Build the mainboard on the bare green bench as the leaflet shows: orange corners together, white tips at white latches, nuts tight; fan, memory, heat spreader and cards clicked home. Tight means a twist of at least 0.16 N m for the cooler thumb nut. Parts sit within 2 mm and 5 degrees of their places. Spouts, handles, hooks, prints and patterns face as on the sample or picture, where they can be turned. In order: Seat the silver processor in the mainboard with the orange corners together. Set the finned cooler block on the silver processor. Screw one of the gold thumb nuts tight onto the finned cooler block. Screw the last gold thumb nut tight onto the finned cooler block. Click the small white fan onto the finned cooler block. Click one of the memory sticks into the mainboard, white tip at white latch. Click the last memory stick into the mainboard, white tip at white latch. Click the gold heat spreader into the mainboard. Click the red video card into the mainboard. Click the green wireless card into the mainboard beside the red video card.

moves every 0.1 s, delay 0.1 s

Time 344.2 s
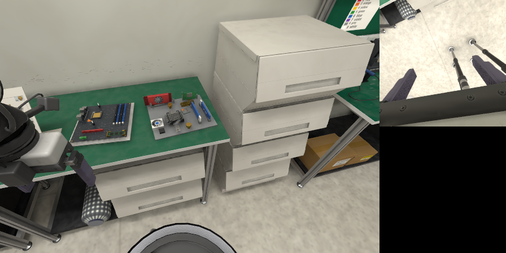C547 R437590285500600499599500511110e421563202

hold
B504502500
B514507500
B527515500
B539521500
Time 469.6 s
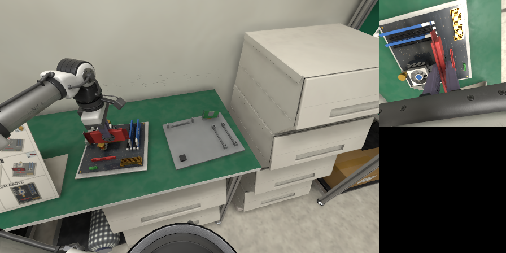C547 R428621343499600500516500401012e413561255

R486524489e497511490
R495518496
R499509499
hold
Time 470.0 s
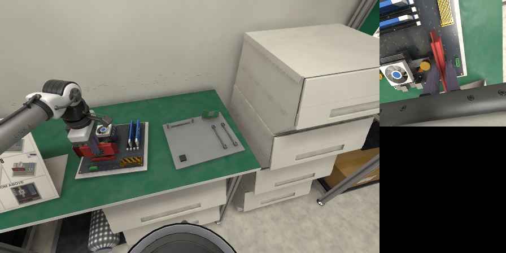C547 R420631337499600499515499401012e411566248

hold
hold
R500501500
R500503500500500501500
R500505500
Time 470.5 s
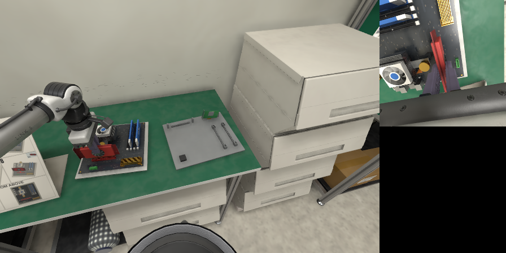C547 R420632337498600499515499401012e411566248

R501505500
R501505500
R500506500
R499508499
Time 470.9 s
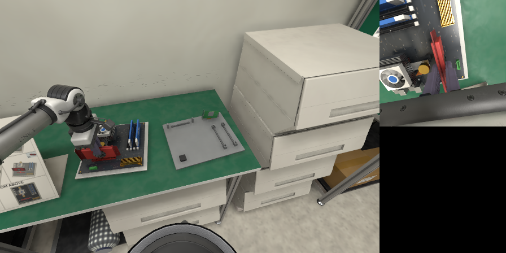C547 R420634337498600499515500401012e411567249

R499510499
R499512500500500500500
R499514500
R499514500
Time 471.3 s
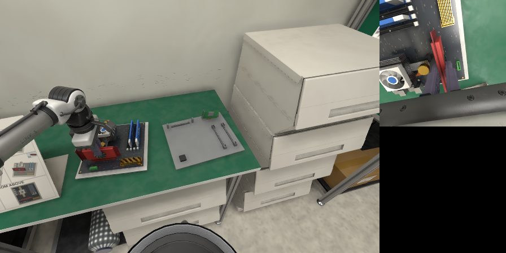C547 R420635338498600500515500401012e411568249

hold
hold
R498515500
R498517500
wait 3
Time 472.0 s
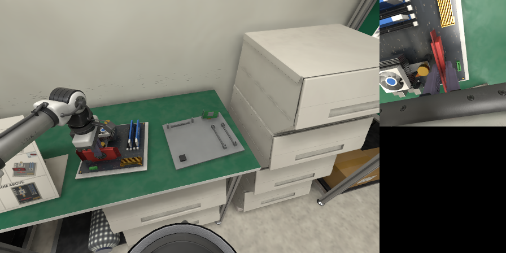C547 R420636338498600500515500401012e411569249

R499514500
hold
R499510500
R499507500
R499503500
R499499500e500497499
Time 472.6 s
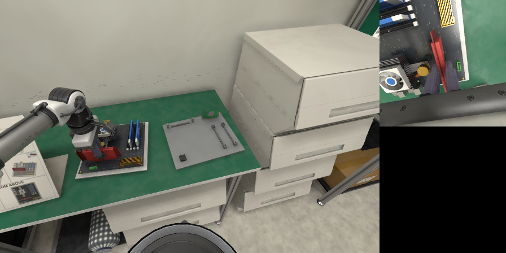C547 R420636338498600500515500401012e411569249

Re501494501
hold
hold
hold
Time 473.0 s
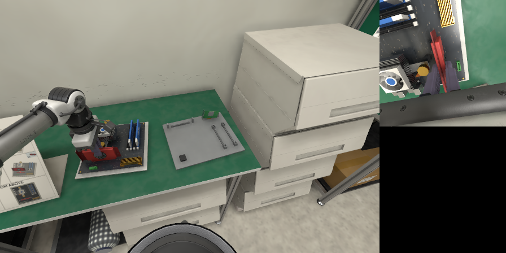C547 R420635337498600499515500401012e411567248

R499499499500500500510
hold
hold
hold
hold
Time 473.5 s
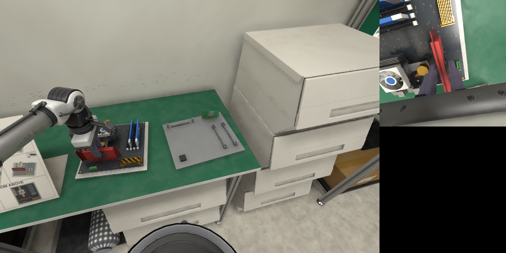C547 R420635337498600500515500401022e411567248

hold
hold
R500491500
R502481501500499500500
R509476505500492501500
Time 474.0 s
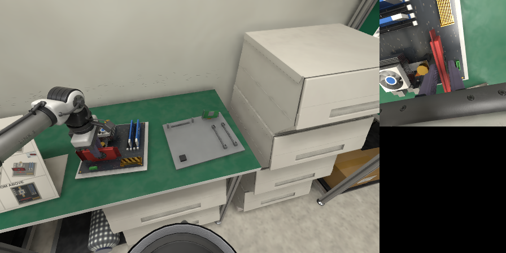C547 R420633337498600500515500401022e411566248

R518478511500484501500
R532487518500472501500e506484523
R543495524501463501500e508485532
R549500527501458501500e510488538
